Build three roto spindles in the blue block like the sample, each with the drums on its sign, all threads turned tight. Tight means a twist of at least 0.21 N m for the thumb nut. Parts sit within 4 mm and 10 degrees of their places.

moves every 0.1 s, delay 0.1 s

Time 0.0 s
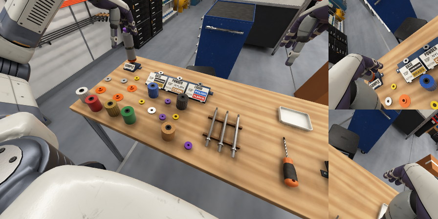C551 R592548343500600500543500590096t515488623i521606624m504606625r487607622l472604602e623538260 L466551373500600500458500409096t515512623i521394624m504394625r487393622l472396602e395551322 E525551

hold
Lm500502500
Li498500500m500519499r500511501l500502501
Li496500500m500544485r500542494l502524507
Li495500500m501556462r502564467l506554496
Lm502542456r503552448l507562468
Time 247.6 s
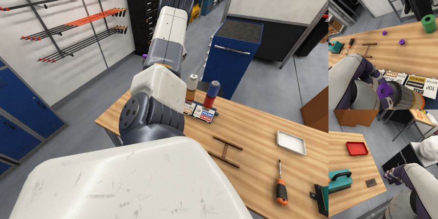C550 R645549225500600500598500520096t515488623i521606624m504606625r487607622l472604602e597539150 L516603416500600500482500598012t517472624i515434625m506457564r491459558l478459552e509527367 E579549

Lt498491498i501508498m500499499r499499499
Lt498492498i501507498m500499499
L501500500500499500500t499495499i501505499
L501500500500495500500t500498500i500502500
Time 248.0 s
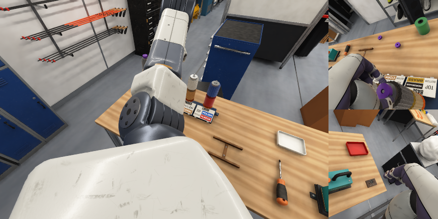C550 R646549225500600500598500520096t515488623i521606624m504606625r487607622l472604602e597539150 L516603416500600499486500599013t516472624i515433625m506455563r490458557l478458551e511529367 E579549

L501500500500489500500t501501500i500499500m500501501
L500501500501477500500t501503500i500497500
L500501500500466500500t501504500i500496500e490486496
L500500500500458500500
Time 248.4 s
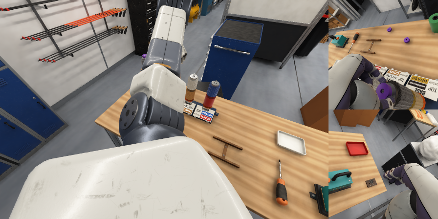C550 R645549225500600500598500520096t515488623i521606624m504606625r487607622l472604602e597539150 L516603416500600500462500592016t517474624i515431625m506456563r490458557l478458551e508527367 E579549

L500500500500454500500t500503500i500499500r500500501l500500501
L500499500500452500500t499502500m500500504r500502503
L499499499500453500500i500499500m500500506r500501506l501502505
L500499499501453500500t499501500m500500506e504470484
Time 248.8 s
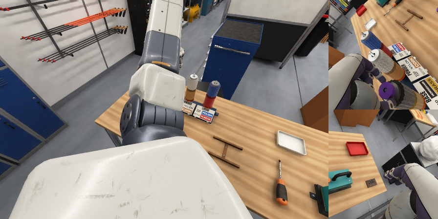C550 R645549225500600500598500520096t515488623i521606624m504606625r487607622l472604602e597539150 L516603416500600499417500555020t517477624i515429625m506456564r490459558l478458552e504517363 E579549

L500500500501453500500t499501500m500500506r500501503l500501502
L500500501501453500500t499501500m500500505r500500502l500500502
L500500500500453500500r500500502e512474481
L500500500500453500500r500500502l500500503
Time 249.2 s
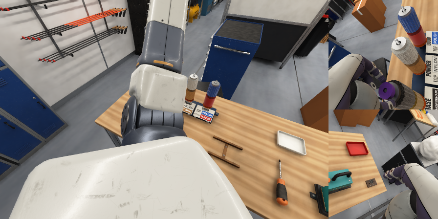C550 R645549225500600500598500520096t515488623i521606624m504606625r487607622l472604602e597539150 L516603416500600500401500489022t516478624i515428625m506456572r490460563l478460556e506505356 E579549

L500500500500454501500r500500502
L501500500500456501500r500500502e518483480
L500500500500461501500e513486483
L500500500501476501500
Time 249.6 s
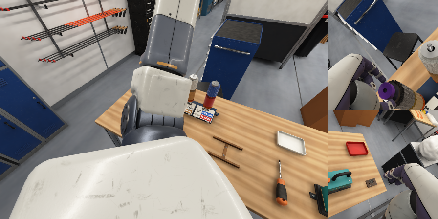C550 R645549225500600500598500520096t515488623i521606624m504606625r487607622l472604602e597539150 L516603416500600499436499423022t515479624i515427625m506456574r490460566l478460559e513496348 E579549

L500500500l501501501
L499500501500499500500
hold
hold
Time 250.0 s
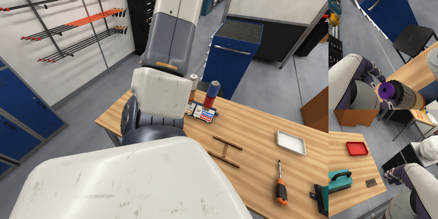C550 R645549225500600500598500520096t515488623i521606624m504606625r487607622l472604602e597539150 L516603416500600500448500415022t515479624i515427625m506456574r490460566l479461560e514494345 E579549

L501501500500503500500t500495500i500504500
L501501500500505500500
L500500500500510500500i500504500
L500500500500516500500t500499500
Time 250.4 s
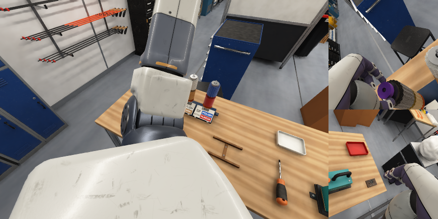C550 R645549225500600500598500520096t515488623i521606624m504606625r487607622l472604602e597539150 L516603416500600500443499418017t516475624i515430625m506456574r490460566l479461560e513494346 E579549

L500500501500528500500t501485496i502515496m500500499r500500498l500500499
L500500501500540500500t502473491i504526491m500500497r500500497l500500497
L500500501500548500500t502471490i504527490l501500497e485521521
L500500500500552499500t502471489i504528489m500500497r500500497
